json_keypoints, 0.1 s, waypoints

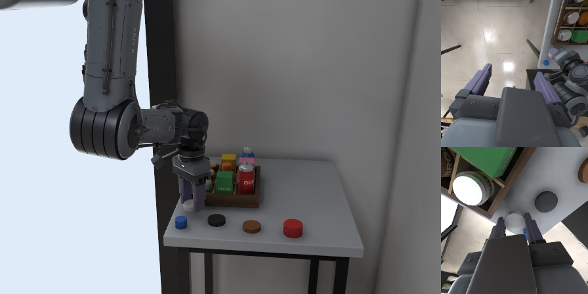R 319 -227 35, 0 0 -100, -54 -84 0, 43. L 320 -21 288, 0 0 -100, 0 -100 0, 94. Base. Camera -601 -572 555, 90 26 -35, 28 -96 0
{"right": {"points": [319.3, -227.4, 155.2, 336.7, -200.9, 35.2, 302.2, -254.1, 35.1]}, "left": {"points": [319.7, -21.2, 407.8, 319.6, -78.1, 287.8, 319.6, 35.9, 287.8]}, "base": [0.0, 0.0, 0.000]}

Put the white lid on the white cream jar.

{"right": {"points": [376.8, -230.1, 207.2, 397.5, -208.5, 87.1, 355.2, -251.0, 87.2]}, "left": {"points": [319.6, -21.4, 407.9, 319.6, -78.3, 287.8, 319.6, 35.7, 287.9]}, "base": [0.3, 0.1, 0.000]}
